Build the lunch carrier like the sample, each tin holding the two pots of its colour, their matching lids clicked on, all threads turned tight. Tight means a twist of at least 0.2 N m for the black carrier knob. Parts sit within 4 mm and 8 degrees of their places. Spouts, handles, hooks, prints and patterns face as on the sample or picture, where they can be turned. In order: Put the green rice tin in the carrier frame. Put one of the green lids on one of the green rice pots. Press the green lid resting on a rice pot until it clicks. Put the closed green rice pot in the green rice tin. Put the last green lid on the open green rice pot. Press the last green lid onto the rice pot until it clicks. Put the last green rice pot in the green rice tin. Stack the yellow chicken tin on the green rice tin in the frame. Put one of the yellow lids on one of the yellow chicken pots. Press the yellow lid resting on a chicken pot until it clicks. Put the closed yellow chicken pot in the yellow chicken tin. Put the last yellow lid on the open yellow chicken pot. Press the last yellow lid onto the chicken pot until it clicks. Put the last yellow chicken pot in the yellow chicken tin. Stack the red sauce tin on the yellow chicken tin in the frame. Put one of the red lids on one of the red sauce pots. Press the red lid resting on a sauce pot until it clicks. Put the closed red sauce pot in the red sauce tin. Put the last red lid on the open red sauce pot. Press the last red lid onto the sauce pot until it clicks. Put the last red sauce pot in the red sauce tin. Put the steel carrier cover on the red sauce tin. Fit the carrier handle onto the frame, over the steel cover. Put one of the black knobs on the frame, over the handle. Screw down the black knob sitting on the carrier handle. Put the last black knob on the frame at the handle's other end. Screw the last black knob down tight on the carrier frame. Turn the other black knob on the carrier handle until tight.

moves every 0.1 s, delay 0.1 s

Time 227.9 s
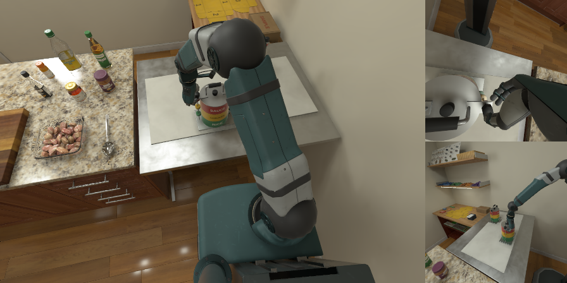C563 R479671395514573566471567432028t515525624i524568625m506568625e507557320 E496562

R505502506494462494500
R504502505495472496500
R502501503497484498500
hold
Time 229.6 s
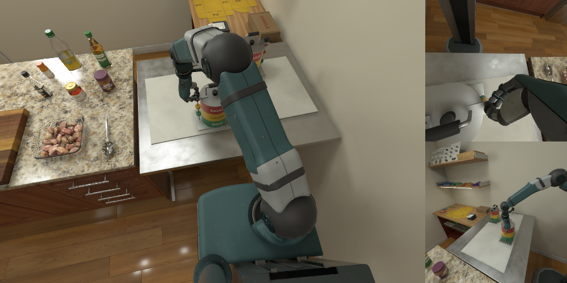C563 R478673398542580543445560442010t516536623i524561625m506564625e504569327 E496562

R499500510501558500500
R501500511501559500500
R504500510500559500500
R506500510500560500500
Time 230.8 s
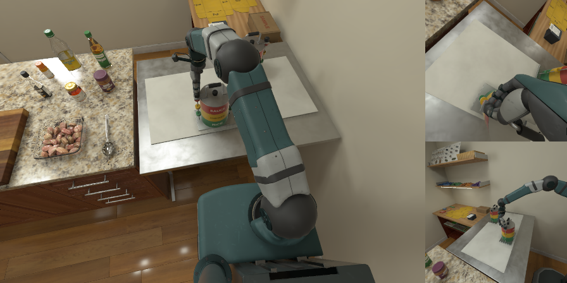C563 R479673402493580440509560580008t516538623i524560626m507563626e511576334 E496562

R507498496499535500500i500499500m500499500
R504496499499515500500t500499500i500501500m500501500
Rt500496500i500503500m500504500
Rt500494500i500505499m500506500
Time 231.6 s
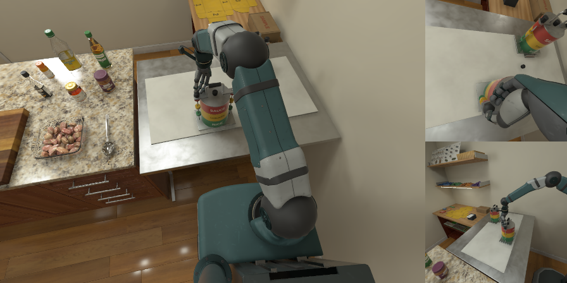C563 R481672402464580451547560564024t515529624i524568626m507568626e513571332 E496562

R499500501500488500500
R495500503500466500500t500499500i500499500
R491501503500449500500
R489501502500443500500
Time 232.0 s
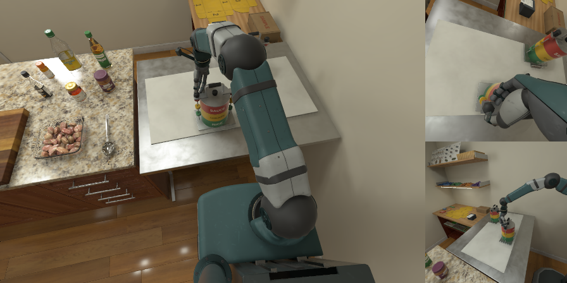C563 R480672403481580443526560576026t515527624i524567626m507568626e513573334 E496562

R489500499500441500500m500499499
R489499496500440500500
R491500495500440500500
R492500494500441500500
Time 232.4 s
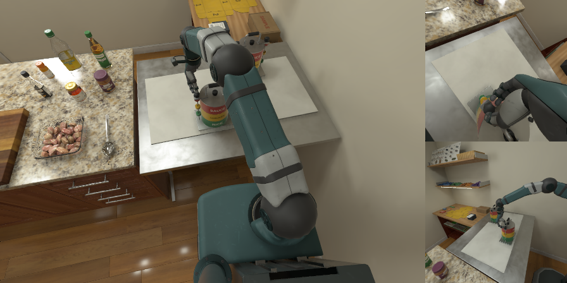C563 R478672402529580447461560570025t515527624i524567626m507567625e508580335 E496562

R494500492500441500500
R496499490500440500500
R498499489500441500500
R500500489500442500500
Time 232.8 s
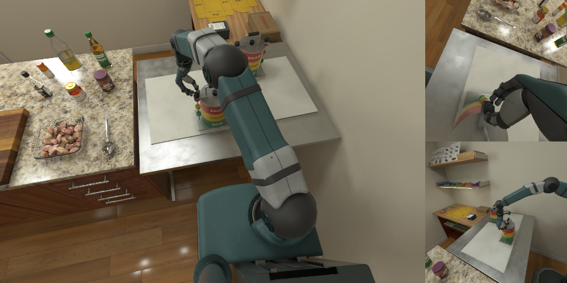C563 R477672400559580487422560517025t515527624i524567626m507567625e504578333 E496562

R502500490500442500500
R504500491500443500500
R505499492500444500500
R507499493500444500500
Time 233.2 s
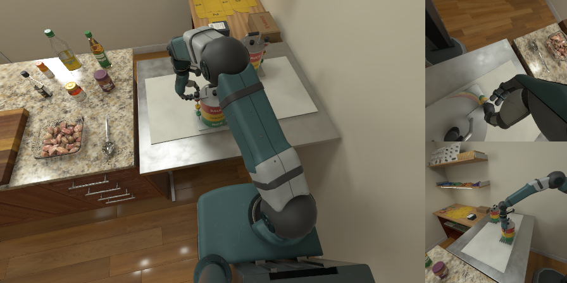C563 R477672398550580534434560455025t515527624i524567626m507567625e503571328 E496562

R508500494499445500500
R509500496499446499500
R510500498500447500500
R510500500500447500500
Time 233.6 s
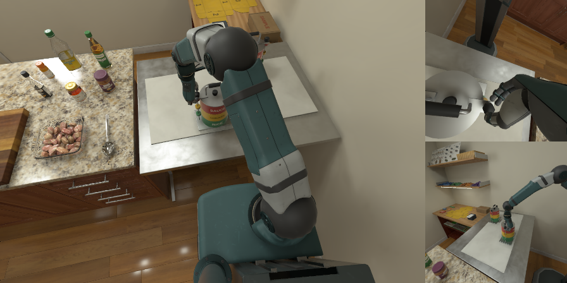C563 R479672397512580559485560422025t515527624i524567626m507567625e505564324 E496562

R507501501500459500500t500505500i500494500m500496500
R503503503500479500500
R498503504500505500500i500494500m500496500
R494502502500530500500t500504500i499496500m500496500
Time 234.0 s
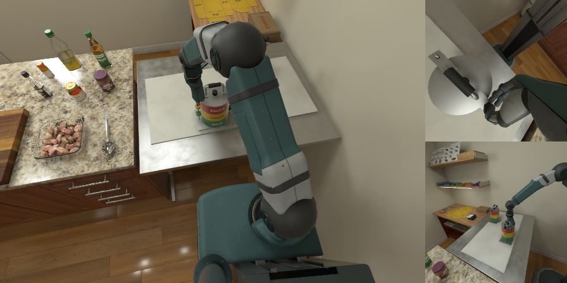C563 R480673398484580558521560423017t515531624i524562626m507564625e508561323 E496562

R492500502500546500500t500502500i499499500m500501500
R491501503500553500500t500505499i499496499m499497499
R492501505500555500500t500504498
R492501506500556500500
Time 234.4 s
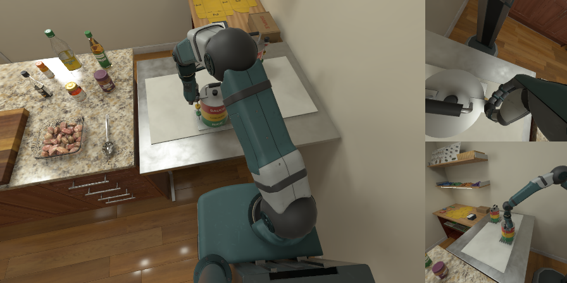C563 R479673398522580556472560425012t515535624i524560626m506565625e506564325 E496562

R494500508501556500500
R496500509501557500500m500497499
R498500510501558500500
R500500511501559500500
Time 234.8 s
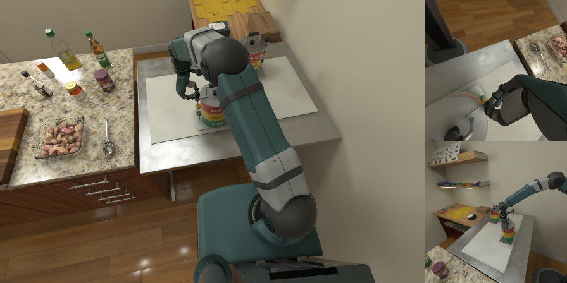C563 R478673399555580524427560467010t516537622i524560626m506565625e504571329 E496562

R502500511501559500500
R504500510501560500500
R506500509500560500500
R508501508500560500500
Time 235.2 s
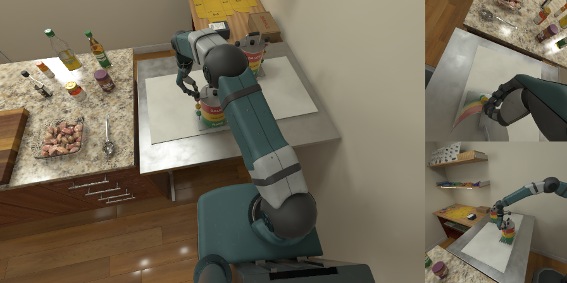C563 R477673401555580476427560532010t516537622i524560626m506565625e505578333 E496562

R509500506500561500500
R510500504500561500500
R511500502500560500500
R510500500500559500500
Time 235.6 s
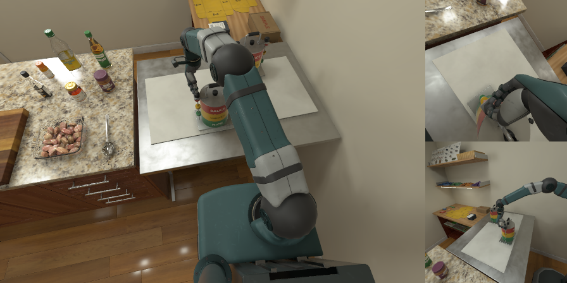C563 R479673402519580443475560576010t516537622i524560626m506564625e508579335 E496562

R510500498500559500500
R509500496500559500500
R508499497500547500500t500499501i499499499
R506497499500525500500t500495501i500502499m500501500
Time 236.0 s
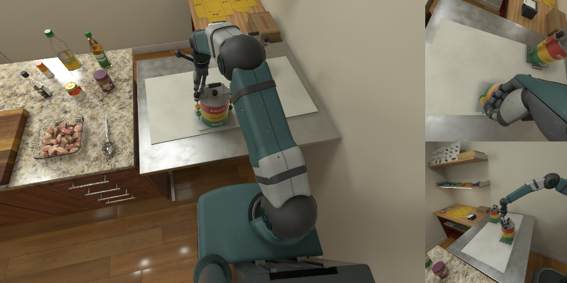C563 R480673402472580447537560571009t516537622i524559626m506563625e512573333 E496562

R503496501500508500500t500491502i500506500m500504501
Rt500491501i500507500m500505501
hold
hold
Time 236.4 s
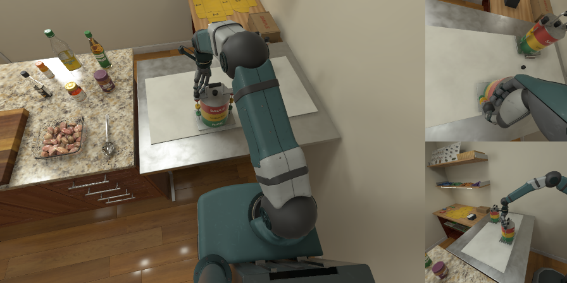C563 R481672402465580451546560565023t515528624i524566625m506566625e513571332 E496562

hold
R497501502500478500500
R493501503500455500500
R490501503500443500500
R489500501500442500500
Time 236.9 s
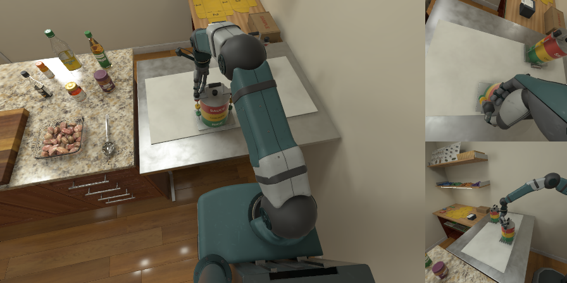C563 R480672403481580443525560576025t515527624i524567625m506567625e512574334 E496562

R489500498500441500500
R490499495500441500500
R492500493500440500500
R493500493500440500500
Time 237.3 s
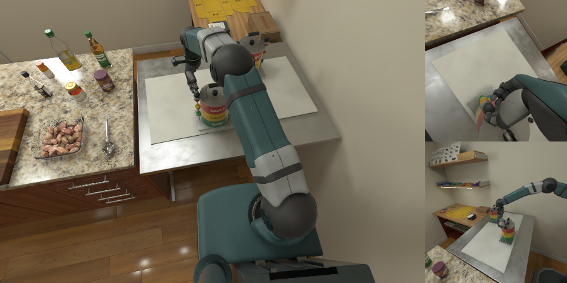C563 R478672402530580448461560570025t515527624i524567625m506567625e508580335 E496562

R495500491500441500500
R496499490500441500500
R499499489500441500500
R501500489500442500500
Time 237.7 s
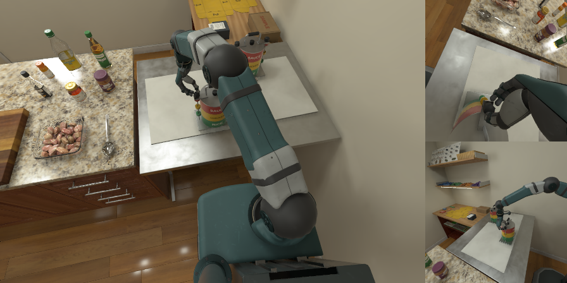C563 R476672400559580488422560517025t515527624i524567625m506567625e504577332 E496562

R503500490500443500500
R505500491499443500500
R506499493499444499500
R508499494500445500500
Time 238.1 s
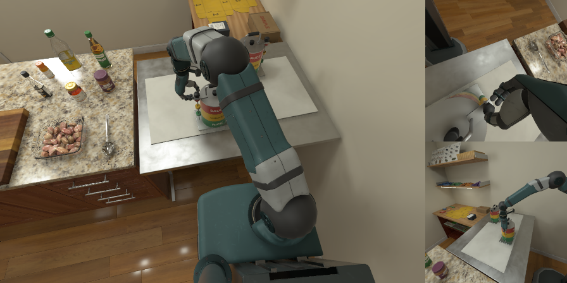C563 R477672398549580535434560455025t515527624i524567625m506567625e503570327 E496562

R509500495500446500500
R510500497500446500500
R509500499500447500500
R508500501500451500500t500504500i500496500m500495500
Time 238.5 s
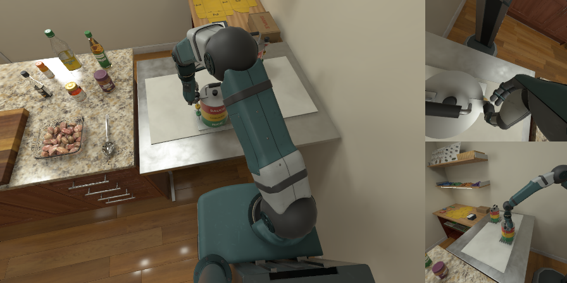C563 R479672397511580559485560422025t515527624i524567625m506567625e506563324 E496562

R505502502499469500500
R501503504500491500500t500504500i500496500m500495500
R496503503500519500500t500504500i500496500m500495500
R493501501500540500500i500496500m500499500
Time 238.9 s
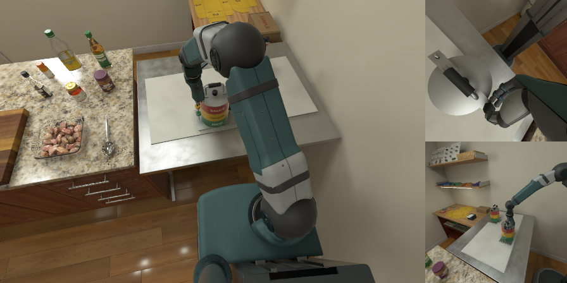C563 R480673398484580558521560423018t516530624i524564625m506563626e508561324 E496562

R491501502500551500500t500503500i500496500
R491501504500554500500t500502499i500499499m500496498
R492500506500555500500t500504499i499498499m500495498
R493500507501556500500
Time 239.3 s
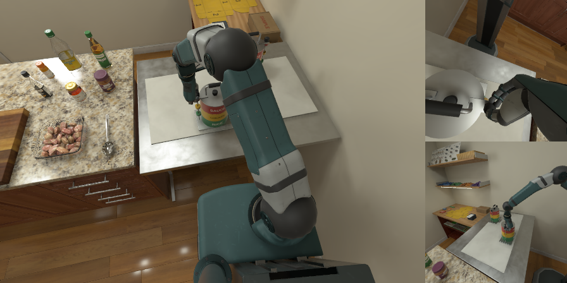C563 R479673398522580556471560425013t516534624i524561625m506563626e505565325 E496562

R495500508501557500500
R497500509501557500500
R499500510501558500500
R501500510501559500500
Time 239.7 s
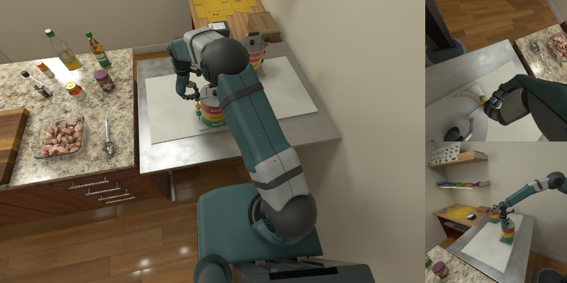C563 R477673399555580524427560467010t516537623i523561625m507563626e503572329 E496562

R503500510500560500500
R505500510500560500500
R507500508500560500500
R509500507501560500500
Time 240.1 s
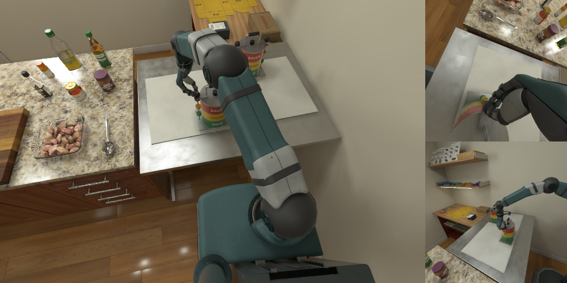C563 R477673401556580476427561531010t516537623i523561625m507563626e505579333 E496562

R510500505500560500500
R511500503500561500500
R510500500500560500500
R510500498500560500500
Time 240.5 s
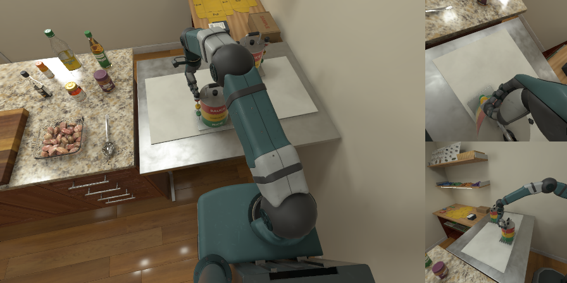C563 R479673402519580443474560576010t516537623i523561625m507563626e509579335 E496562

R510500496500559500500
R508500495500555500500
R506498497499536500500t500498500i500500499m500498499
R504496499499515500500t500493501i500503500m500502499
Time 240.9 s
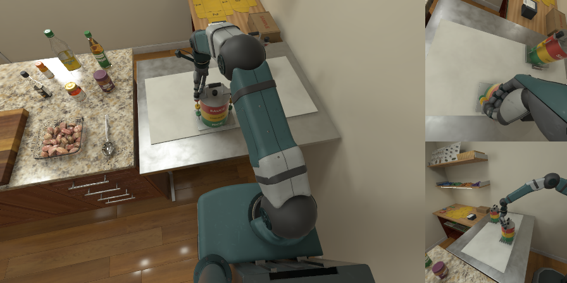C563 R480673402472580447537560571010t516537623i523561625m507563626e513572333 E496562

Rt499490501i500506500m500505500
R500499501500501500500
R500500501
hold
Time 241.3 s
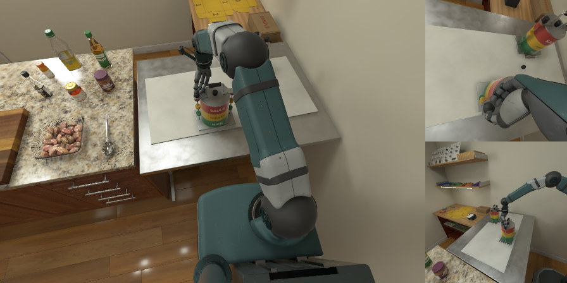C563 R481672402465580451546560565023t515528624i524566625m507566625e513571333 E496562

R500500500500496500500
R497500502500478500500
R493500503500457500500
R490501503500445500500
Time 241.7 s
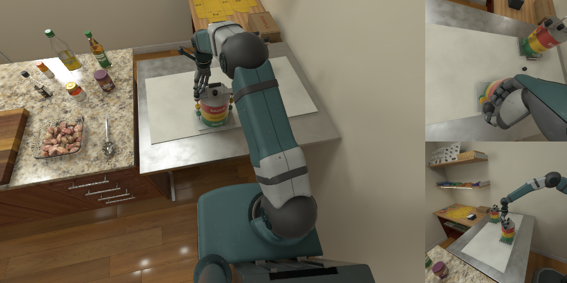C563 R481672402471580447538560570025t515527624i524567625m507567625e513572333 E496562

R490501501500442500500
R490500498500441500500
R490499495500440500500
R491500493500440500500
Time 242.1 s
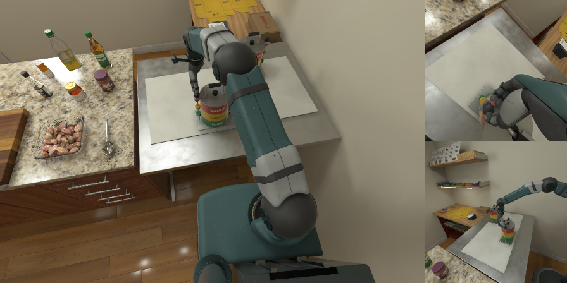C563 R478672403518580443476560576025t515527624i524567625m507567625e509579335 E496562

R492500492500440500500
R495500491500441500500
R497499490500441500500
R499499490500442500500
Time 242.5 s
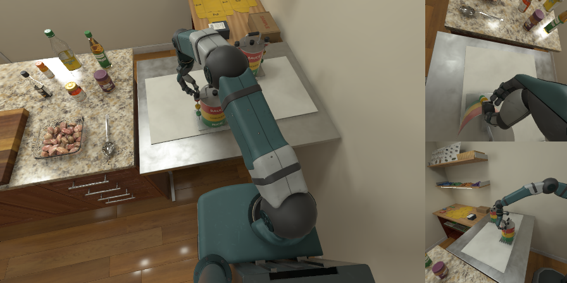C563 R477673401555580476427560533025t515527624i524567625m507567625e504579333 E496562

R500500489500442500500
R503500490500442500500
R505500491500443500500
R507499492499444500500
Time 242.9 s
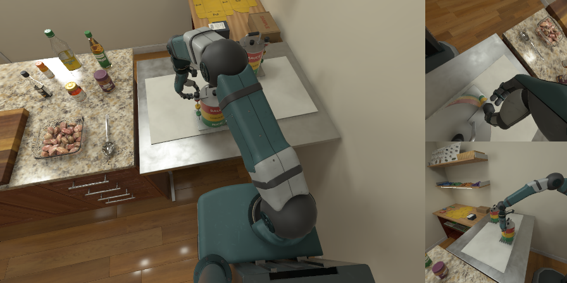C563 R477672399555580524426560469025t515527624i524567625m507567625e503572328 E496562

R508500494499445499500
R509500496500446500500
R509500497500447500500
R509499498500447500500
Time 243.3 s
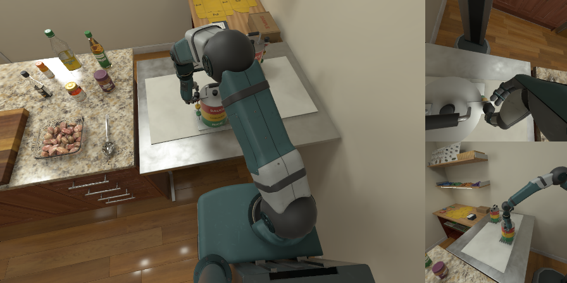C563 R478673397522580556470560426025t515527624i524567625m507567625e505564325 E496562

R509500501500451500500t500505500i500495500m500495500
R506502503500469500500i500491500
R501503504500491500500i500496500m500494500
R495503502499518500500t500504500i500496500m500495500
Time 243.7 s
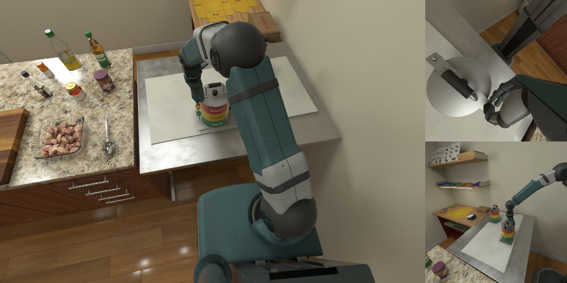C563 R480673397485580559520561423018t515530624i524563625m507563626e508561323 E496562

R492501502500540500500i500498500m500499500
R491501503500551500500t500499500i500501500m500498499
R492501505500554500500t501504499i500498499m499496498
R493501506500555500500
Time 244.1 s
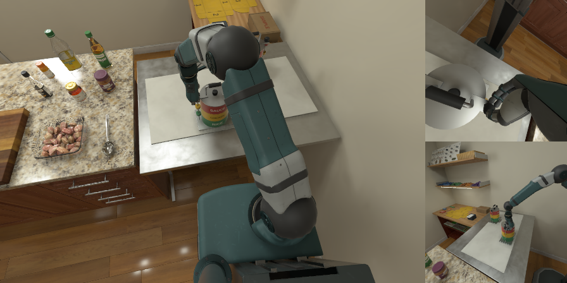C563 R479673398511580559486560421013t515533624i524561625m507562626e506564325 E496562

R494501507501557500500
R495501509501557500500
R497501510501558500500
R499501510501558500500
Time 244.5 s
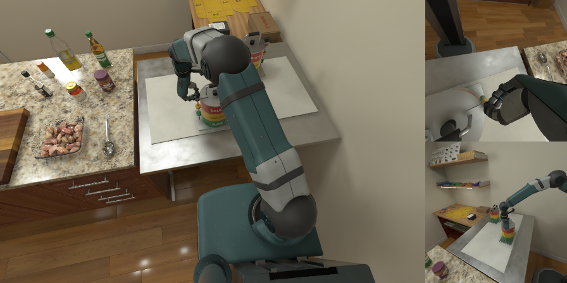C563 R478673399549580535435560453009t516537623i524560625m506562625e504570328 E496562

R502501510501559500500m500496499
R504501510500560500500
R506501509500560500500
R507501508500560500500
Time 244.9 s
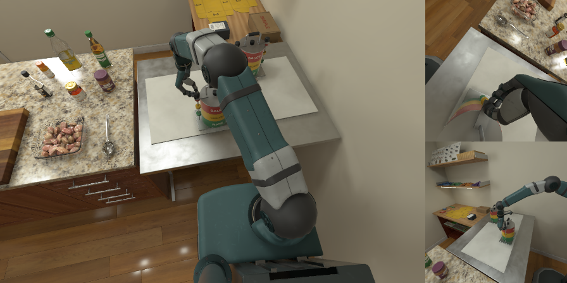C563 R477673400559580488422560516009t516537623i524560625m506563625e504578332 E496562

R509501506500561500500
R510501504500561500500
R511501502500560500500
R511500500500560500500
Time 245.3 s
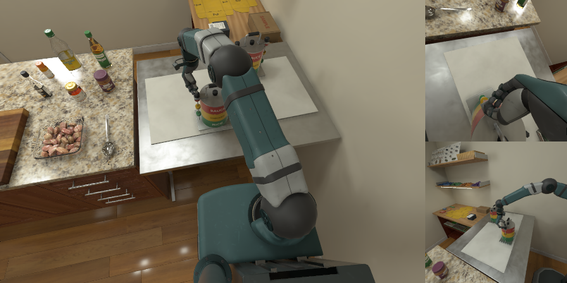C563 R478673402531580448459560569009t516537623i524560625m506562625e508580334 E496562

R510500498500560500500
R510501496500559500500
R508500495499555500500
R506498497499536500500t500497500i499501500m500498499
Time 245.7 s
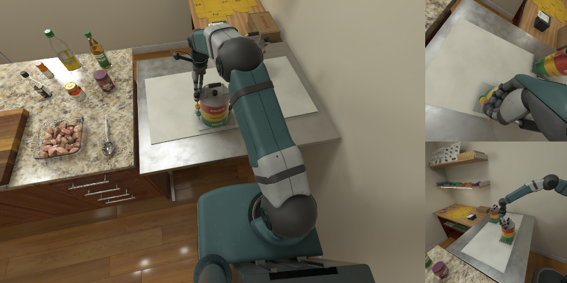C563 R480673402482580443523560577009t516537623i524560625m506562625e512574333 E496562

R503497499499516500500t499493501i500504501m500502500
R501497500t499490501i500506500m500505500
R501499501500501500500m500505500
R501500501
